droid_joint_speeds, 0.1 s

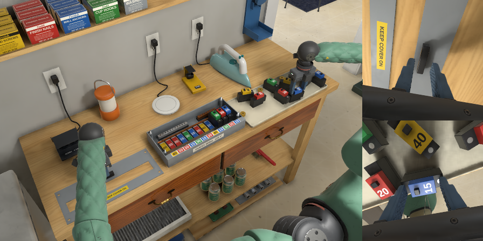R joints 114 71 -103 125 -78 93 -114, 596 -357 70, -1 0 -100, -20 -98 0, 56. L joints 126 73 -123 99 -80 90 -69, 714 587 54, 0 0 -100, 100 -4 0, 28. Torso joints 513. Base. Camera -67 719 1066, 59 -37 -72, -56 -83 -3

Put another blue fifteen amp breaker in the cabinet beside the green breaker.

[-0.01, 0.00, 0.00, 0.01, -0.01, -0.01, 0.00, 0.71, 0.00, 0.00, 0.00, 0.00, 0.00, 0.00, 0.00, 0.75, 0.000, 0.000, 0.000, 0.00]
